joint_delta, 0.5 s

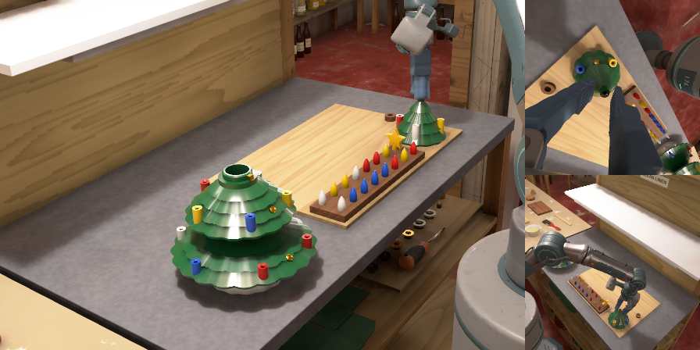R joints 29 41 76 2 78 -80, 547 -280 115, -21 16 -96, -73 62 26, 29. Torso joints 163. Camera -447 891 690, 72 -53 -45, -61 -79 -6

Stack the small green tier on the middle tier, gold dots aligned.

R500508500498488501471
